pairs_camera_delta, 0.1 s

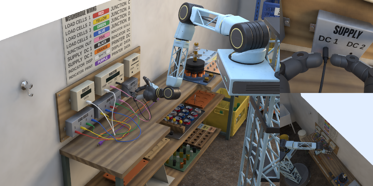R -33 -3 2538, -79 -1 61, 51 -55 66, 12, tips 0 -19 157, 30 125 157, 0 17 160, -30 125 157. Base. Camera 2041, 1 -89 -45

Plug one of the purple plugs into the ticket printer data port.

position x=+20 y=-13 z=-21 rotation rx=-0.8 ry=+1.2 rz=+0.3 grip=-1 thumb thumb_x=+0 thumb_y=+0 thumb_z=+0 index index_x=+0 index_y=+0 index_z=+0 middle middle_x=+0 middle_y=+0 middle_z=+0 ring ring_x=+0 ring_y=+0 ring_z=+0 | base forward=+0 left=+0 turn_left=+0.0
